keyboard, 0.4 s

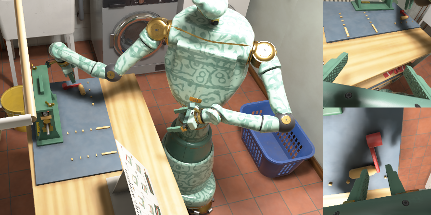R -341 1452 1588, 25 96 11, -39 -1 92, 33. L 177 1349 1238, -81 53 25, 29 -1 96, 110. Base. Camera 1532, 7 71 70, 100 -9 0

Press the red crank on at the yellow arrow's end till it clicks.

R> f17 s2 k1
